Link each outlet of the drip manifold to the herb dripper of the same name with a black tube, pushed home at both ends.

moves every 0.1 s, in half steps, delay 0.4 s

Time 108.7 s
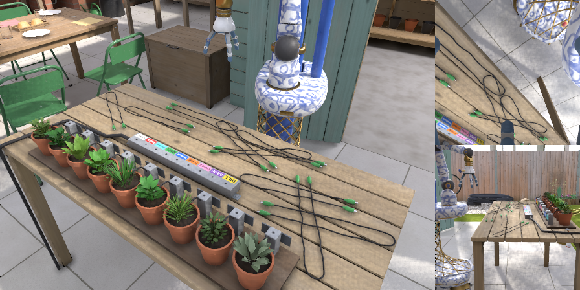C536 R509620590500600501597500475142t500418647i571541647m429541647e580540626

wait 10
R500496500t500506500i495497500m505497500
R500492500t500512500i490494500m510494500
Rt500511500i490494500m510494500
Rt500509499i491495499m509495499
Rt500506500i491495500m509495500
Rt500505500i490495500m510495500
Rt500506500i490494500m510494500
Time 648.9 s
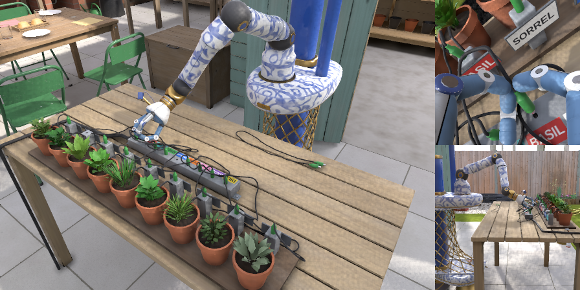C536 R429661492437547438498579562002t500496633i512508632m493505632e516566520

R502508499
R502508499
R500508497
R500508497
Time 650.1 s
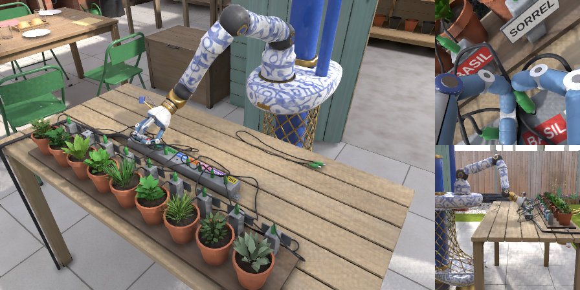C536 R429665492437547438498579562002t500496633i513506632m493505632e515569519

R501502502
hold
hold
R501502502510500490500t500504497i495499498m504497497
R503502505521500478500
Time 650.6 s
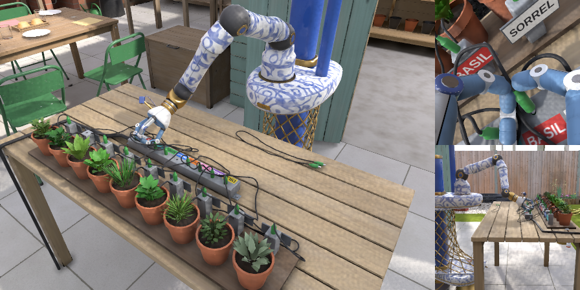C536 R429665492437547438498579562002t500495633i513506632m493505633e515569519

R505500506526500474500t500503498i497500499m503498498
R507500507526500474500
R506502505526500474500
R507502507526500474500
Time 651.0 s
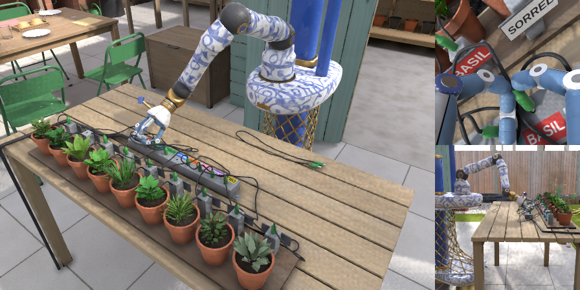C536 R430666492441556442504574567002t500495633i513505632m493504633e516565521

R506500508526500474500e482476537
R502500506526500474500
R501502504524500475500
R505504506525500473500
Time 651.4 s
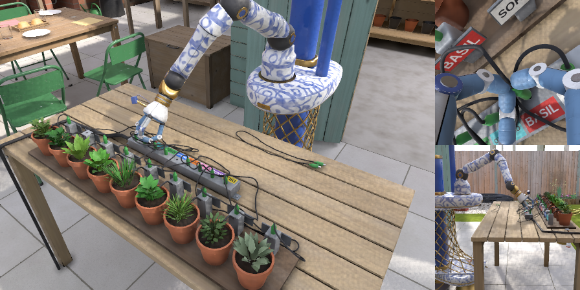C536 R431666493452574453515560578003t500495634i513505632m492504633e516558525

R507506507526500471500
R505508506527500473500
R502510503527500473500
R503510500527500473500
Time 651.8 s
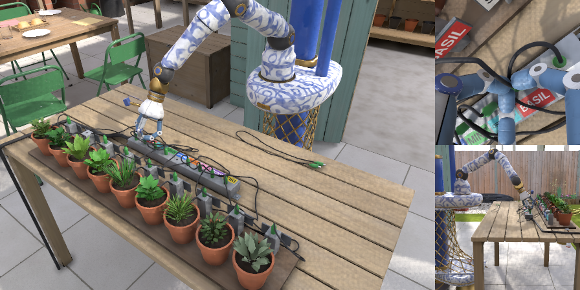C536 R432666495467588467525542587003t500495633i513505632m492503633e515557528

R502508499526500474500i498500499
R501506502523500476500t500503498
R501506502516500484500
hold
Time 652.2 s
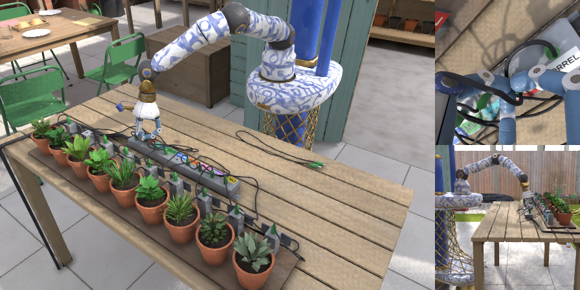C536 R433667497486598486531518593001t500495633i511505632m493505633e515567520

hold
hold
hold
hold
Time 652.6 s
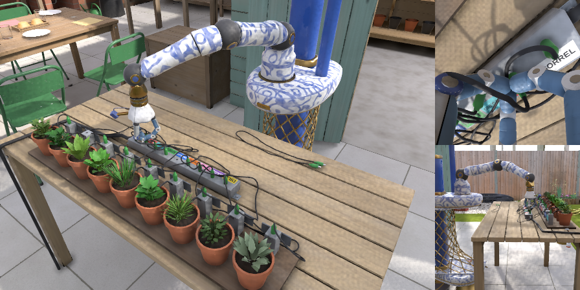C536 R433668497499600500533500594001t500495633i511505631m493505633e509580520

Rm497501502
hold
hold
Rm497501502
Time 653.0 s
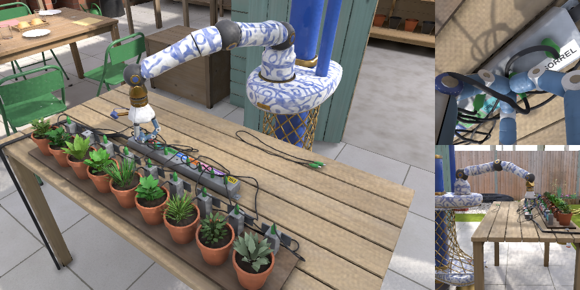C536 R434668497500600500533500594001t500495633i511505631m493505633e509580520

hold
Rm497501502
hold
Rm497501502
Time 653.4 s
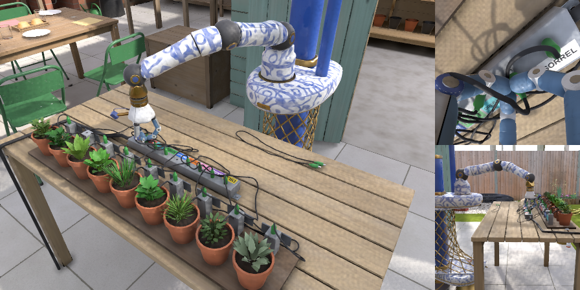C536 R434668497500600500533500595002t500497633i511505631m490507635e509580520

Rm497501502
Rm497502502
hold
Rm498502501
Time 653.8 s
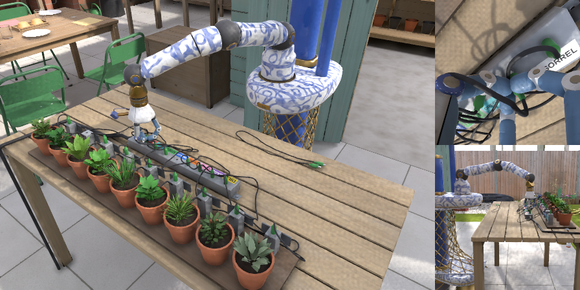C536 R434668497500600500533500595004t500497632i510506631m487507637e509580520

Rm497502501
hold
Rm497501501
R501500502m497501501
Rm497501501
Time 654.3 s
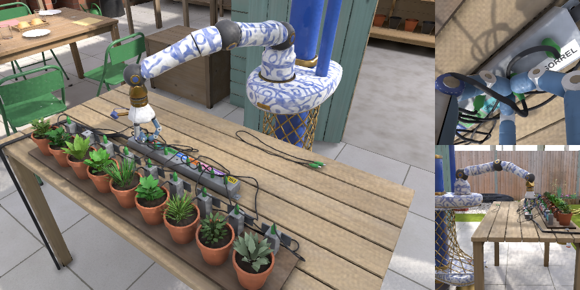C536 R434668497500600500533500595007t500497632i510506631m484510639e509580520

R501500502m497502501
R502500503
R502500506m498502501
R502500506
R501500504
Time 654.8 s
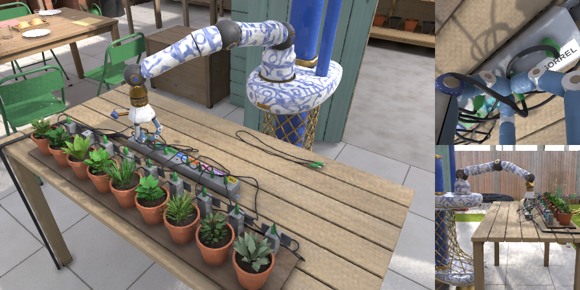C536 R434668497500600500533500595009t500497632i510506631m480511640e509580520

R502500503m499500501
Rm499500501
hold
Rm499501501
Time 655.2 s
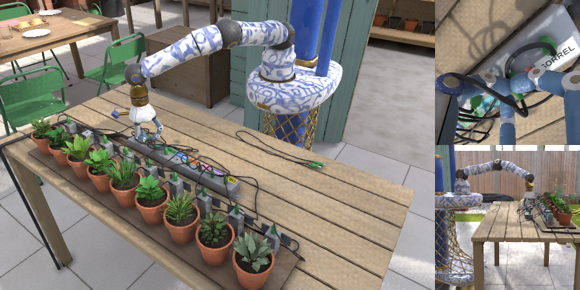C536 R434668498500600500533500594011t500497632i510506631m478513641e509579520

hold
hold
R500500503t500491501i500500502m493504495
R501500504m498501490
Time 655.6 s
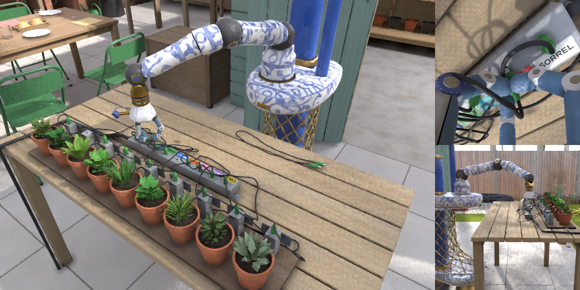C536 R435668498500600500533500595012t500497632i510506631m477513642e510579520

R502500506i501501501m500500491
R503500505t500497500m505497495
R503500505m507496499
R505500506m511493499
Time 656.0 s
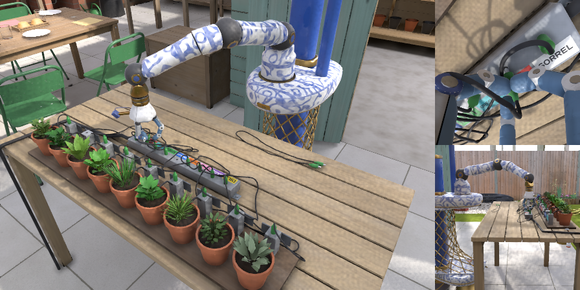C536 R435668499500600500533500595019t500491633i511506633m473516638e510579520

R503500505m511494500
R502500503t500501499i498499499m501499499
Rt500504498i495497498m501500498
Rt500505498i494496497m500500497
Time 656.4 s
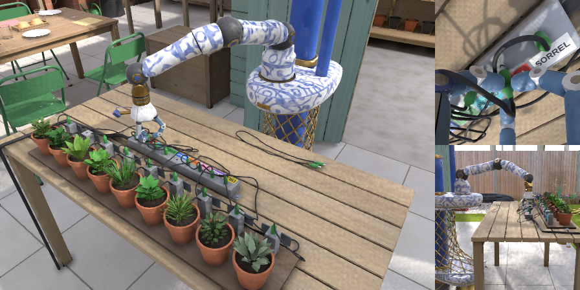C536 R435668500500600500533500594016t500488633i511507633m481511633e510577520

hold
hold
Rt500504498i495497497m502499499
hold
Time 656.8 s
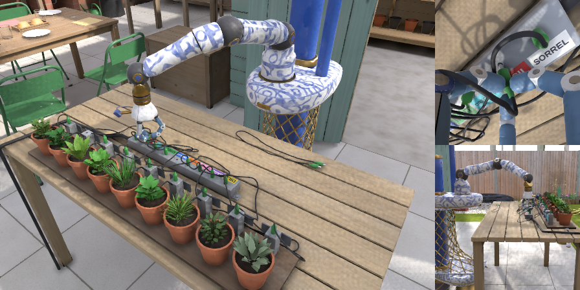C536 R436668501500600500533500595011t500489632i509505632m484509632e510577520

Rm503498499
Rt500504498i495496496
Ri494496496m503498498
R500502497m503498498
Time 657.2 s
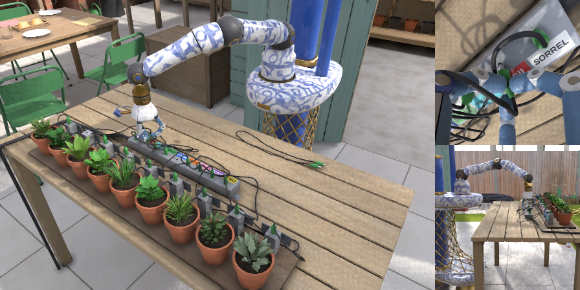C536 R436668500500600500533500595010t500490632i509506632m484509631e510577520

R499502496m504498498
R498504497t500505497i494495495
Ri493494495m505498497
Rm504498498
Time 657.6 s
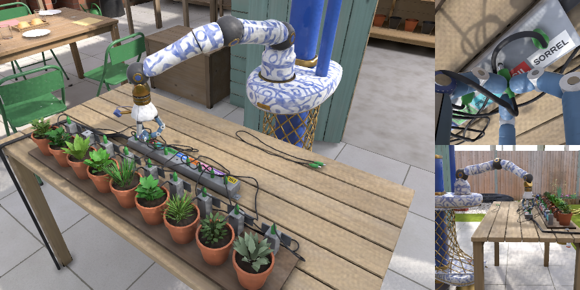C536 R436668500499600500533500595009t500490632i509506633m485508631e510577520

Ri494495495m504499498
hold
Rt500503499i494495496
Ri495495496m503499499
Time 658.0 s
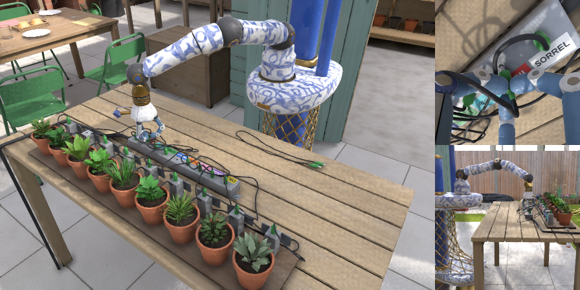C536 R435669500500600500533500595008t500492631i509507633m485508631e510578520

R500498497
R500496497t500502499
Rt500502499i496496497m502500499
R499498498i496497498
R499500498t500501500i497497498m501501500
R499502498
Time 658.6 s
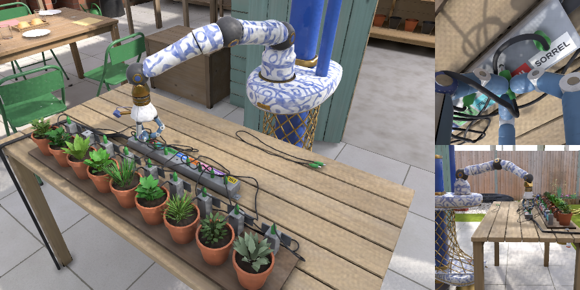C536 R435668500500600500533500594008t500492632i509506633m484508631e510578520

R499504498m500501500
R499506498i498498498
R499506498
Ri498498499m501501500
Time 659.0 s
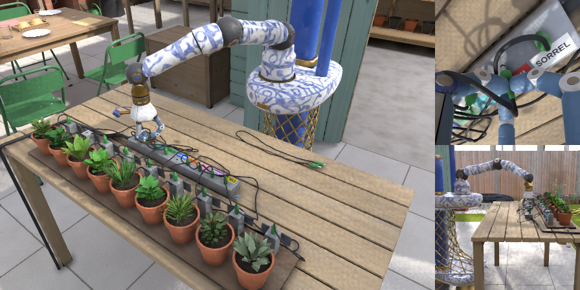C536 R435668500499600500533500595008t500492632i509506633m484508631e510578520

R500504500
Rt500499500
hold
hold
